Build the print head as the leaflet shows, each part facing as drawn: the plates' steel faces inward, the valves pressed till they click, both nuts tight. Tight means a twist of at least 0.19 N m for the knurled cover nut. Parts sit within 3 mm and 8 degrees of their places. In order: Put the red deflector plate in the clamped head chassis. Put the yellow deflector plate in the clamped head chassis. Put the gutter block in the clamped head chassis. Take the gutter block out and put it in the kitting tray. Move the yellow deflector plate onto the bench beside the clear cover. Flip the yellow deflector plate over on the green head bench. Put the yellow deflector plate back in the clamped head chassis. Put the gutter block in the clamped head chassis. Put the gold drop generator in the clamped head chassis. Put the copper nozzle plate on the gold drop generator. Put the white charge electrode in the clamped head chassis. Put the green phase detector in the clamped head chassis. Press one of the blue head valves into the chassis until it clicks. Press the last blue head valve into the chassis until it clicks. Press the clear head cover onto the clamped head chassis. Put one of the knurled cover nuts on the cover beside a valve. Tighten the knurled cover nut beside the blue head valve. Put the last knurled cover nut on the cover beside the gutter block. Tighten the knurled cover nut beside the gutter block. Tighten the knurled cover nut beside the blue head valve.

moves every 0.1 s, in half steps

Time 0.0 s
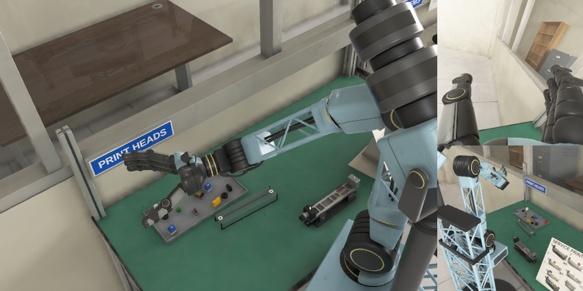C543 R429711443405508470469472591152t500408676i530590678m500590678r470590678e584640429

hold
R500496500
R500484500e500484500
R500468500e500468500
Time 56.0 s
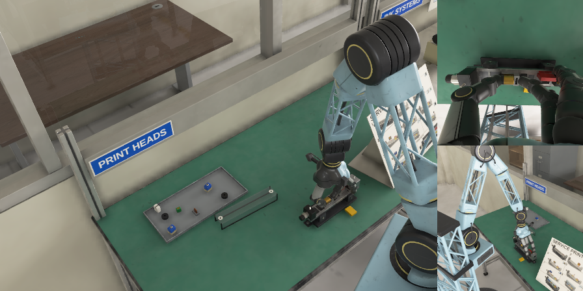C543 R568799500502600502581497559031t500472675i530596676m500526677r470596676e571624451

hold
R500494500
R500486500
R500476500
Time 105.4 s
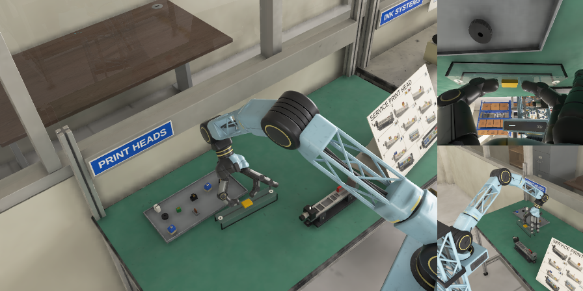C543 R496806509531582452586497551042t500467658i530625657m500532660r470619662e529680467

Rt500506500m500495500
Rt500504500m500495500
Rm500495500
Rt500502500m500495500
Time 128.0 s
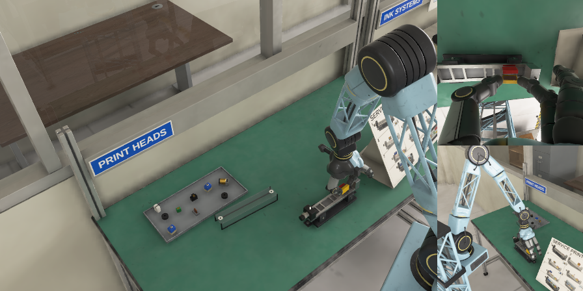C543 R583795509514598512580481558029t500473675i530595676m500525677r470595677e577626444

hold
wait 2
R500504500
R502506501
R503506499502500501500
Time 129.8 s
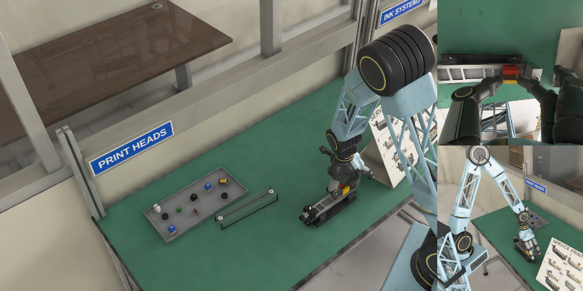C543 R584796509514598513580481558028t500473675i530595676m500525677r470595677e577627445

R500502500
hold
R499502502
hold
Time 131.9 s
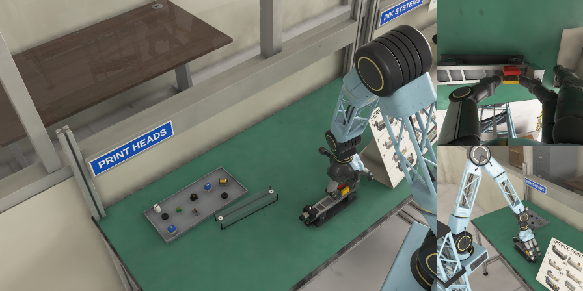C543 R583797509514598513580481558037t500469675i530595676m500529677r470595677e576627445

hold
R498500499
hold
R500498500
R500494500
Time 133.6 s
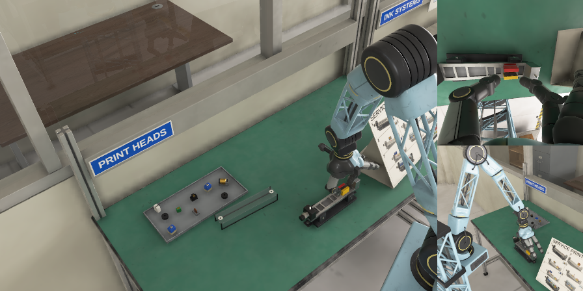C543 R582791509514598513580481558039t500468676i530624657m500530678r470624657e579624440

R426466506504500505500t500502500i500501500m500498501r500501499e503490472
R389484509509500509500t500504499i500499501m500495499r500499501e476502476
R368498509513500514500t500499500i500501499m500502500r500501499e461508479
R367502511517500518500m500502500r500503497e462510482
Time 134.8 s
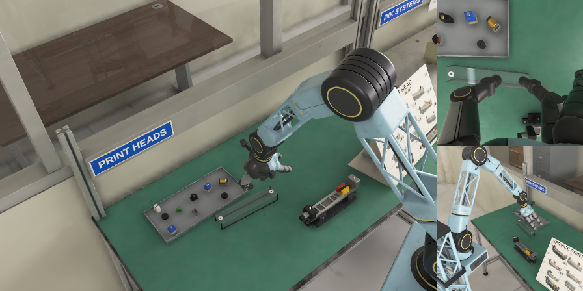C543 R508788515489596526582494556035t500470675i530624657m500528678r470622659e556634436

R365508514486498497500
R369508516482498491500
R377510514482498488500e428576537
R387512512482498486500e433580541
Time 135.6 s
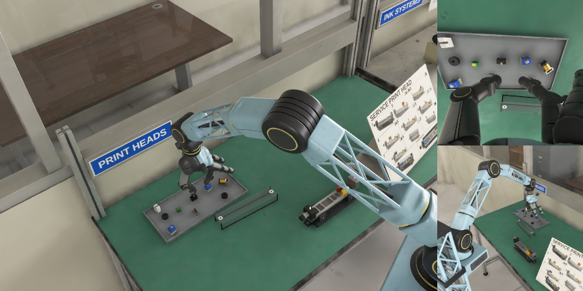C543 R454794520503600503581496559035t500470675i530624657m500528678r470622659e526668450

R456542506
R483530502
R496510500
hold
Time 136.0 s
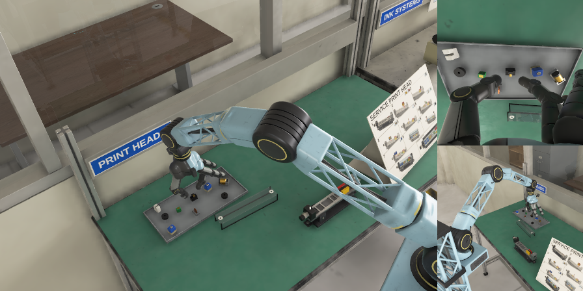C543 R448800521504600502581496559035t500470675i530624657m500528678r470622659e522676452

hold
hold
R503520504
R503538504502498501500
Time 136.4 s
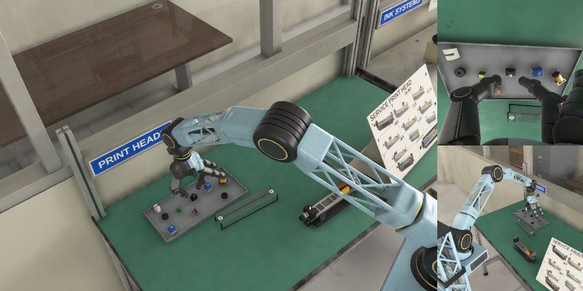C543 R448801521503600502581496559035t500470675i530624657m500528678r470622659e522677452

R503542504
R499528502t500501500m500499500r500503497
R500516500t500504500m500496500
R500512500t500508500m500492500
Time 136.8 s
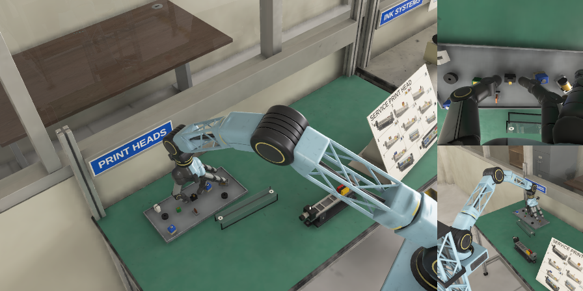C543 R448808521503600503580496560034t500470675i530624657m500527678r470622660e521680453

Rm500494500r500503497
Rt500503499i500499501m500495498r500502498
Rt500508497i500494505m500487495r500499501
Rt500513495i500493506m500479492r500496503
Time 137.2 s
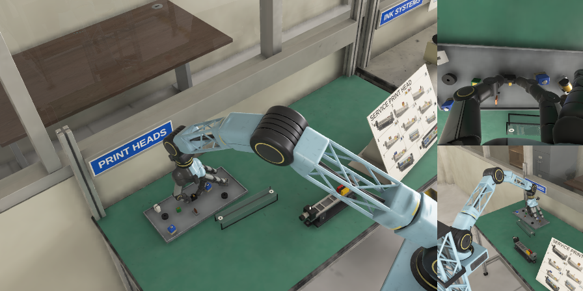C543 R448809521503600503580496559022t500476675i530623658m500521677r470620661e520680453

Rt500514495i500492506m500479492r500493505
Ri500492506r500492506
Rt500514495i500492506r500492506
Ri500492505r500492505
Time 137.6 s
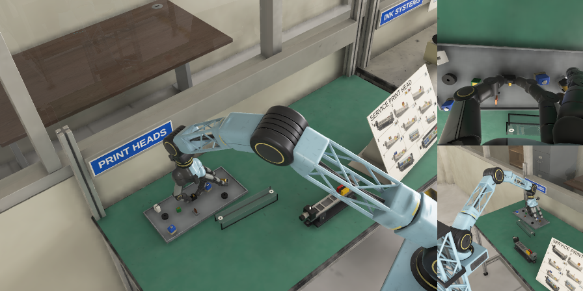C543 R448809521503600503580496559020t500477675i530613666m500520677r470612667e520680453

Ri500492505r500493504
R500498500i500492505r500495503
R500492500i500492505r500494503
R500484500i500492504r500494503
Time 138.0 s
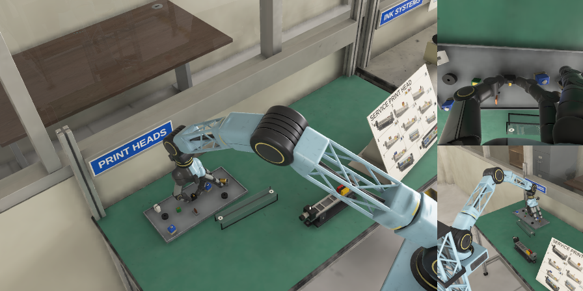C543 R448809521503600503580496559020t500477675i530605671m500520677r470605672e521680453

R502472501i500493503
R502464501i500495502r500495502
R501474498i500496502r500495502
R501490498
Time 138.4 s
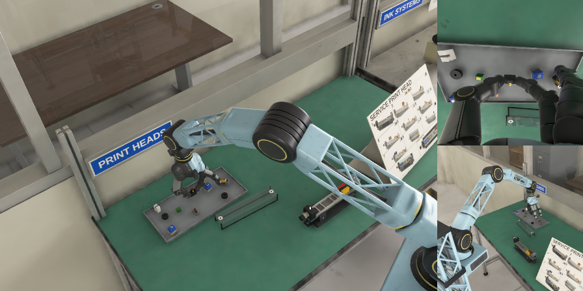C543 R449802521503600503580496559020t500477675i530596675m500520677r470597675e522677452

R500500500
hold
R504496500500504500500
R528482499499516502500
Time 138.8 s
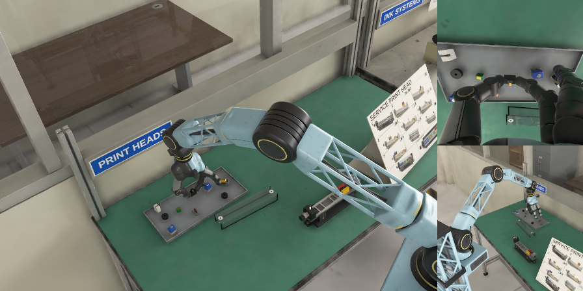C543 R449802521503600503581496559020t500477675i530594676m500520677r470595676e522676452

R556464498501530503500
R586460496504536509500
R601470493509538514500
R613480492509536516500
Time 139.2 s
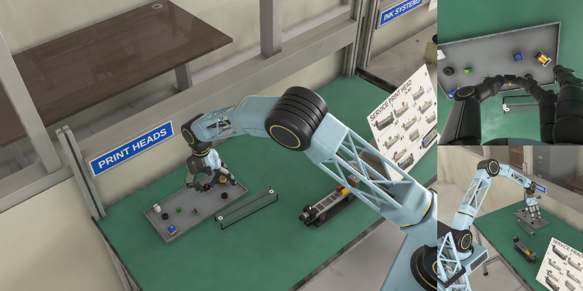C543 R465796521497600506593500537020t500477675i530594677m500520677r470595676e531660447

R616482491511534517500
R619486493513534518500
R626486493512536520500
R634488492509536516500
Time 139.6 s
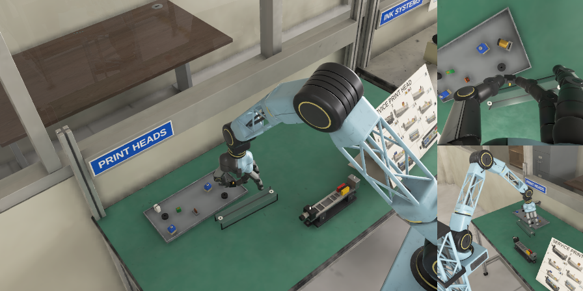C543 R487793520487598515598511516020t500477675i530594677m500520677r470595676e547642441

R635488493503534511500
R633490494499534506500
R632492495496536503500
R633494494494536499500
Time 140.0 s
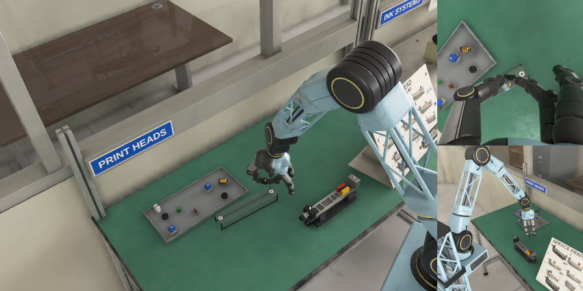C543 R515790518483596522598519490020t500477675i530594677m500520677r470595676e563632440

R631494493492534498500
R632494495488534496500
R632494498484536492500
R629496496479538489500e512498504
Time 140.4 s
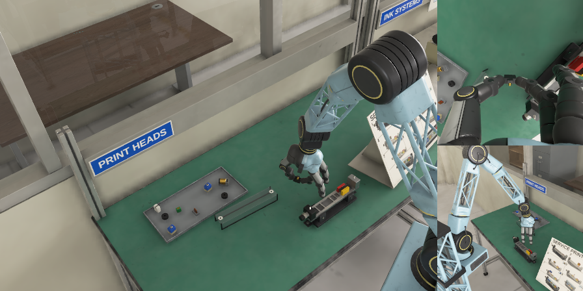C543 R548789517491598518591516461020t500477675i530594677m500520677r470595676e572627440

R629498496475538487500
R632500498475540487500
R632502500479542489500
R618506500484542492500
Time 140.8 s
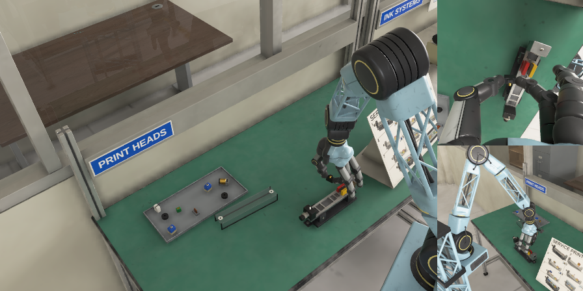C543 R576789516500600503575502434020t500477675i530594677m500520677r470595676e574627444

R589512500489538494500
R553516499495530497500
R522512501
R506502501499504497500
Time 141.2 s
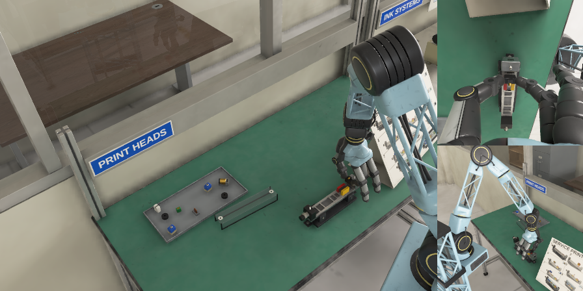C543 R589791515502600498560497420020t500477675i530594677m500520677r470595676e574629449

hold
R498500499
hold
hold
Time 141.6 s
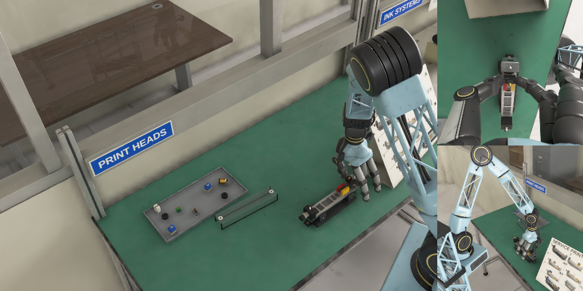C543 R589791515503600498560496420020t500477675i530594677m500520677r470595676e574629449

hold
R503504504
R504510505501500498500
R504516505
R502518501
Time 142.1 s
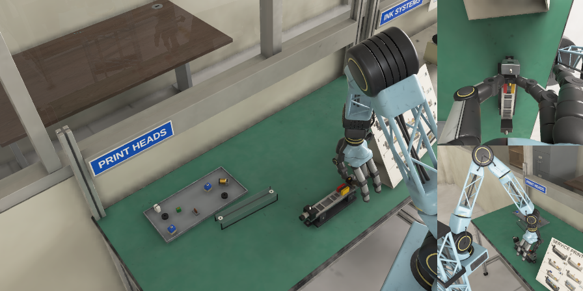C543 R590793516504600498560496420020t500477675i530594677m500520677r470595676e572631450

R502518501
R500518500t500514495m500481494
R500516500
R500510500
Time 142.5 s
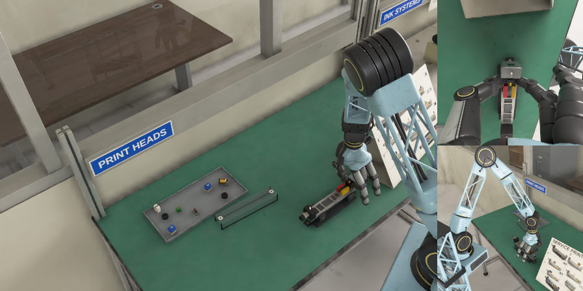C543 R590797516504600498560496420020t500477675i530594677m500521677r470595676e571633454

R499504502
R497502501m500480492
R498504499
R499502497
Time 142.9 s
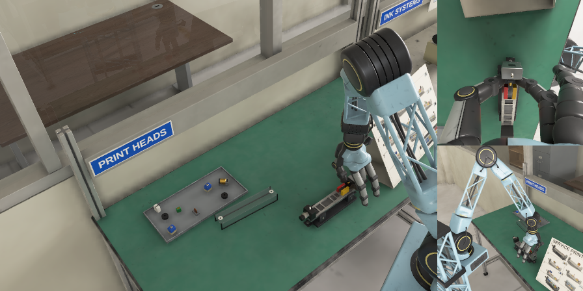C543 R589798516504600498560496420020t500477675i530594677m500521678r470595676e571633454

R502500496
hold
R502502501
hold
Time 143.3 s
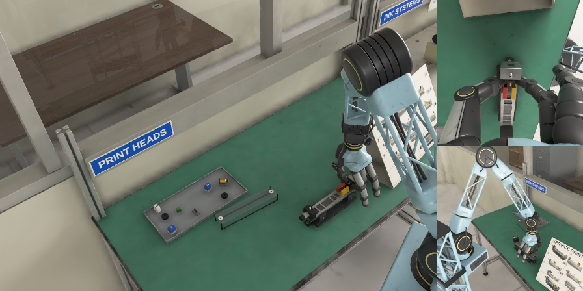C543 R590798516504600498560496420020t500477675i530594677m500521678r470595676e571633454

R499502502
R497502501
hold
R498502499
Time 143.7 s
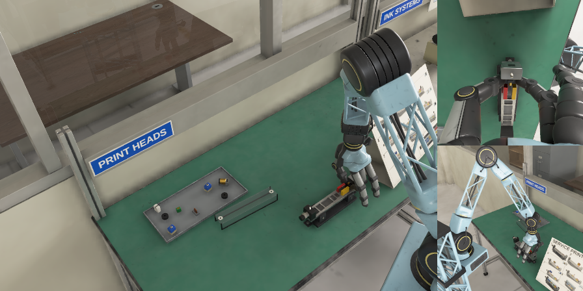C543 R589798516504600498560496420020t500477675i530594677m500521678r470595676e571633454

R500504500
R502504501
hold
hold
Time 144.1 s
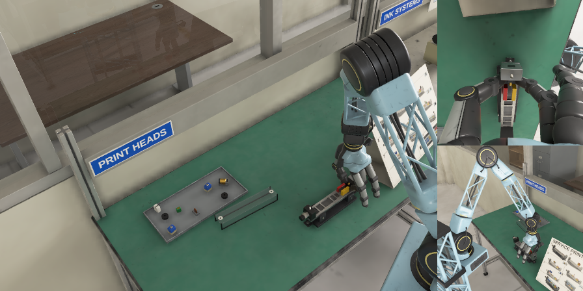C543 R589799516504600498560496420020t500477675i530594677m500521678r470595676e571634455

Rt500510496m500484494
Rt500503499m500494498
Rt500499500m500501500
hold
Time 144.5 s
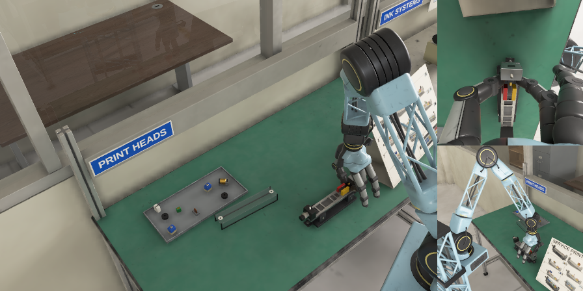C543 R589799516504600498560496420023t500476675i530594677m500523678r470595676e571634455

Rt500499500
Rt500499500m500500499
Rt500497500m500502500
Rt500497500m500503500
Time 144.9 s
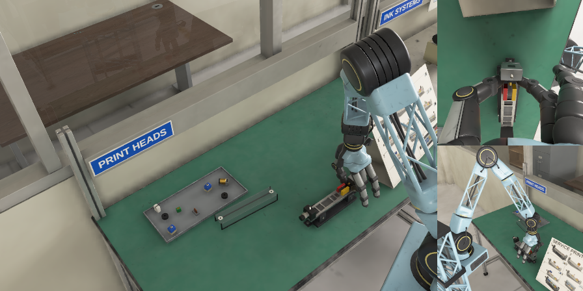C543 R590799516504600498560496420027t500474675i530594677m500524678r470595676e571634455

hold
Ri500514493m500502500r500513493
Rt500499500i500520489r500517491
Rt500499500i500519488m500501500r500517490
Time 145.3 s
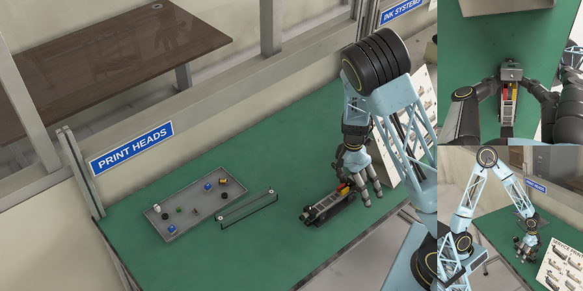C543 R590799516504600498560496420031t500472675i530609669m500526678r470609669e571634455

Ri500515489r500515489
Ri500512491r500513490
R499494502t500497500i500509493m500503500
R492470502502496501500t500494500m500506500r500505496
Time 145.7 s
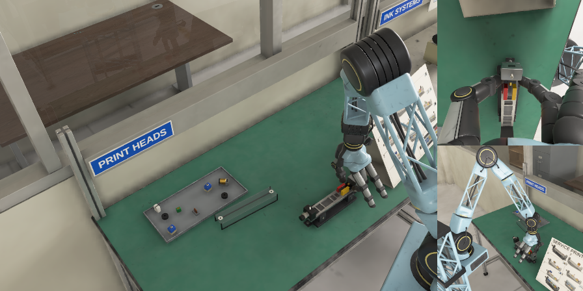C543 R589799516504600498560496420032t500471675i530623658m500527678r470622659e571633455

R476446503502490501500t500492500m500507500r500502498
R438446510508482502500i500503497
R397462520513476505500r500501499
R376476524520474509500
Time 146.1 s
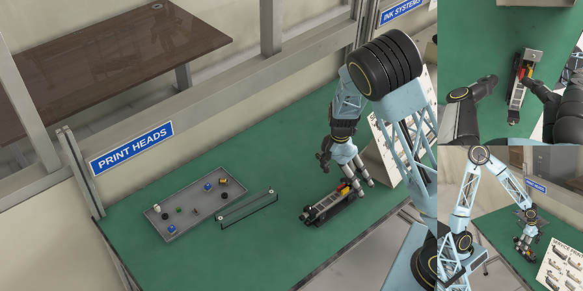C543 R573788519501600506571504429047t500464675i530622659m500534678r470624657e572629444

R373484521526476511500
R373490521526478514500
R371494524522478514500
R372496527515478510500e483510507
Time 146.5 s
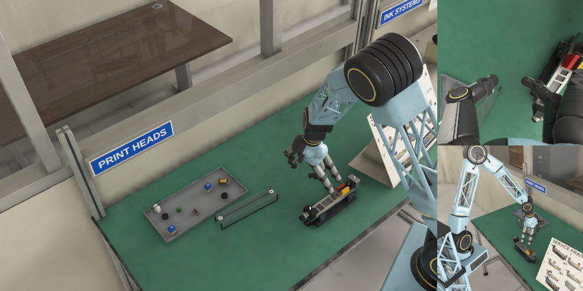C543 R546786524490597521580520444047t500464675i530622659m500534678r470624657e570628439

R370498526508478506500e467520512
R370502526503478504500e450530512
R370504526498478499500e441540514
R370506528492478494500
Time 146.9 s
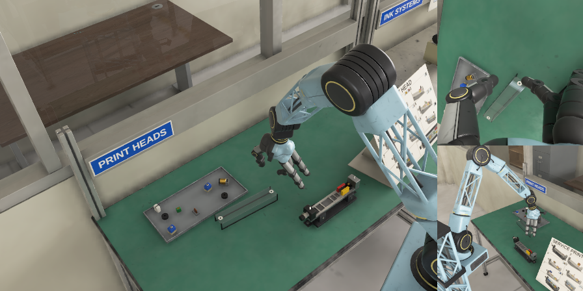C543 R518786530487597520588520457047t500464675i530622659m500534678r470624657e559634441

R371510529486478488500
R379514526483480484500
R388516527482480483500
R391524526483480484500
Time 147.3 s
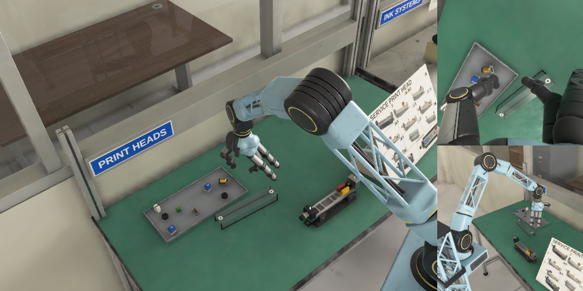C543 R493789535498600506595504470047t500464675i530622659m500534678r470624657e540651447

R388538527485476485500e447592565
R408548519490478490500e470578568
R447554515496484498500e483556550
R479544505499492502500
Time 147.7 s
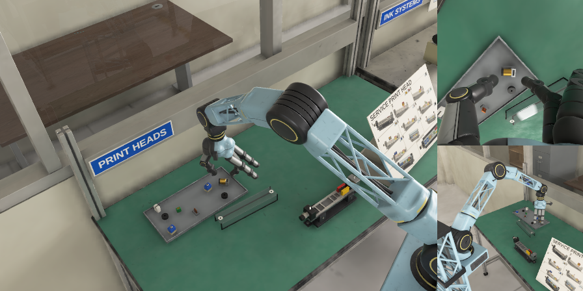C543 R477800539505600499599495483047t500463675i530622659m500534678r470624657e531668459

R493522501
hold
R503500499501500503500
hold
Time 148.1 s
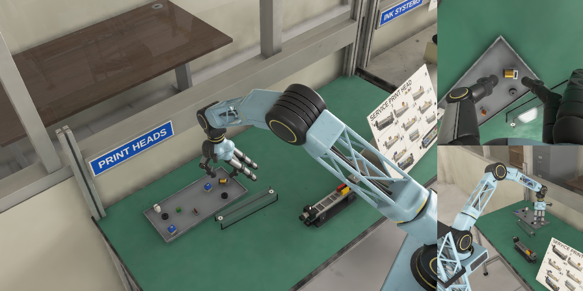C543 R477801538504600499599496484047t500463675i530622659m500534678r470624657e531670460

hold
hold
R501516498
R503532499500498500500
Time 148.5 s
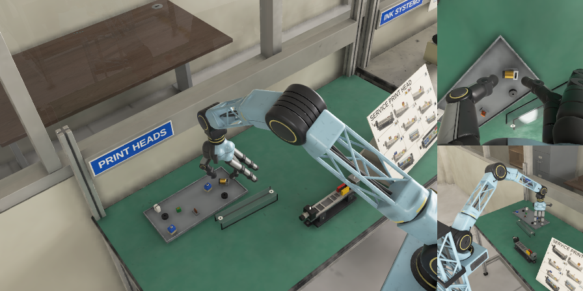C543 R477803538503600499599497484047t500463675i530622659m500534678r470624657e531670460

R503536499
R500528500i500502498m500499500
R500516500t500504500m500495500
R500510500t500508500m500492500
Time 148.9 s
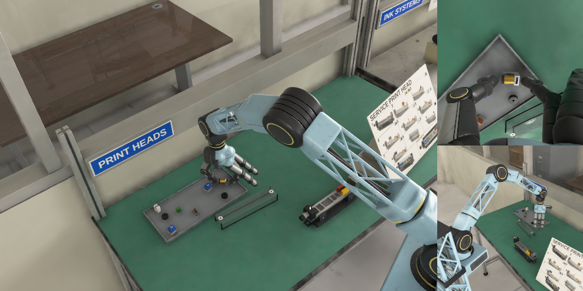C543 R477808538503600499599497485043t500465675i530622660m500531678r470624657e529673461

Rt500511500m500490500
Rt500503500m500495499r500499501
R500500500t500505498i500499500m500489496r500495505
Rt500510496i500496503m500480492r500493506
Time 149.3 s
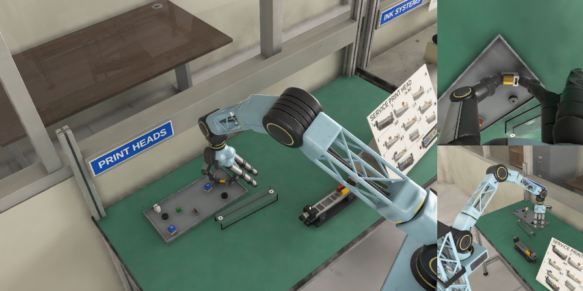C543 R477809538503600500599497485034t500470675i530620661m500526678r470623658e529673461

Rt500512496i500493505m500480493r500493506
Rt500515496i500494504m500479493r500492506
Rt500514496i500497502r500492506
Ri500499500r500492506
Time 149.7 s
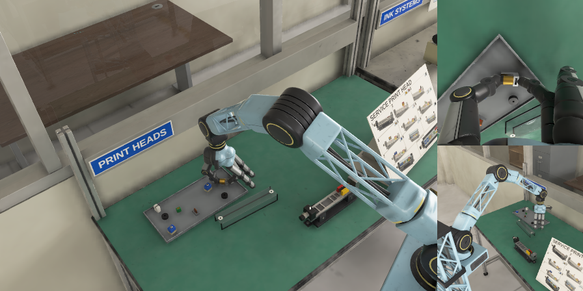C543 R477809538503600499599497485031t500471675i530607671m500525677r470614666e529673461

Rr500492505
Rr500492505
hold
Ri500505497r500494503
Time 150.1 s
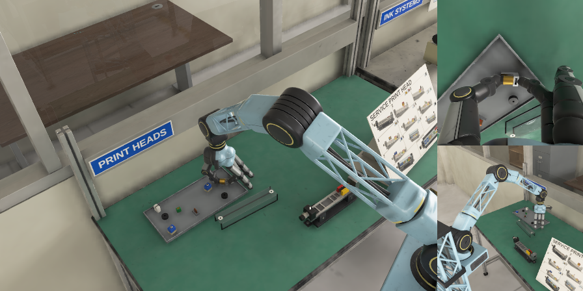C543 R477809538503600499599497485031t500471675i530602674m500525677r470604672e529673461

hold
Rr500496502
R500492500r500495502
R500484500
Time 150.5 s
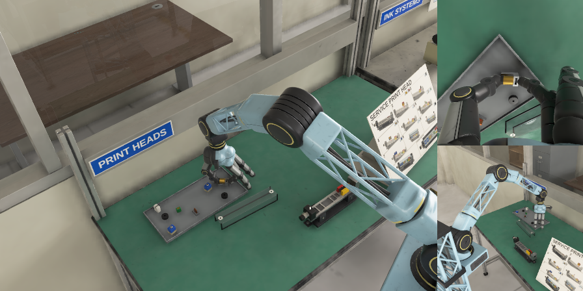C543 R477808538503600499599497485031t500471675i530607671m500525677r470598675e529673461

R500470500
R502464501r500498501
R500472500
R500488500
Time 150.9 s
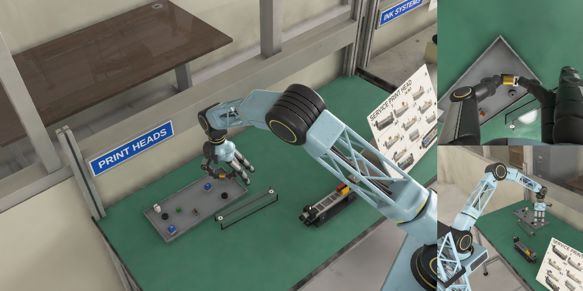C543 R477802538503600500599497485031t500471675i530607671m500525677r470595676e531670460

hold
hold
R526476489501490503500
R553456476504480505500
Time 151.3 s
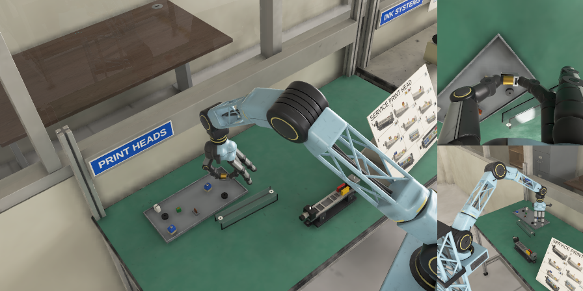C543 R480800537502600500599498490031t500471675i530607671m500525677r470595676e532667459

R576452468510476507500
R584468461512478511500
R592480459514478512500
R606480454518478512500
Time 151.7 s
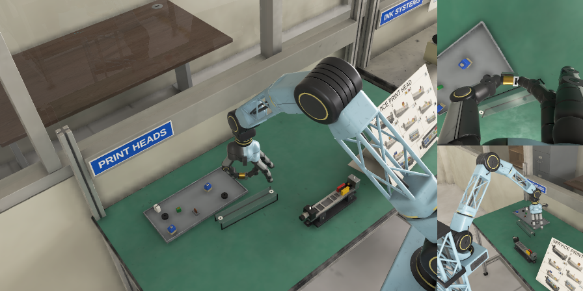C543 R499793529493599510600506507031t500471675i530608671m500525677r470595676e547648452

R612482451518478509500
R619484448514476503500
R623486448508476498500
R624488446504476493500
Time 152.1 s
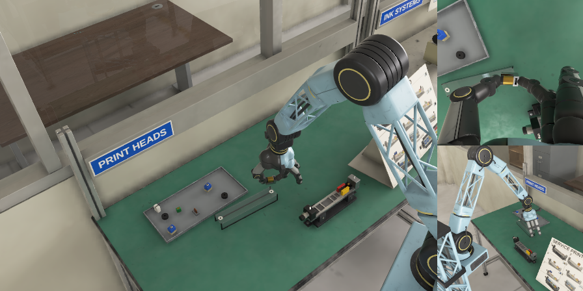C543 R524790518488598518596507525031t500471675i530608671m500525677r470595676e566632446

R623490448499476488500
R622492450491474484500
R621494451485474481500
R623496452481472481500
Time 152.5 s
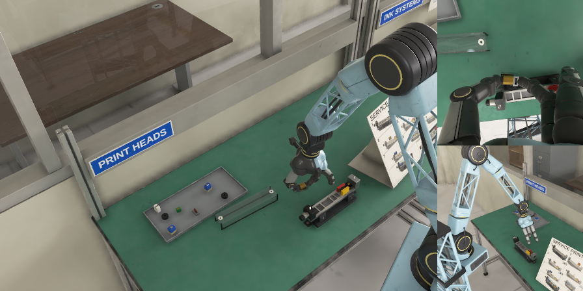C543 R551789507495599511590499544031t500471675i530608671m500525677r470595676e580624442

R618500454482472483500
R591510465486474488500
R561518476492480494500
R529514488496488495500
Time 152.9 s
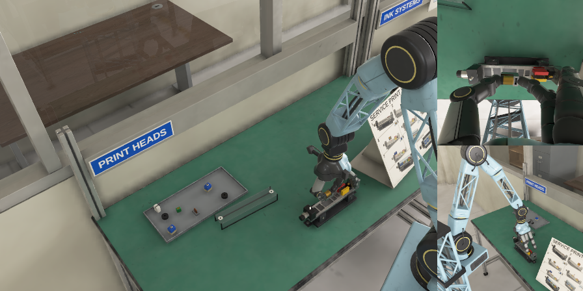C543 R567791500500600504581498558031t500471675i530608671m500525677r470595676e588622442

hold
hold
hold
hold
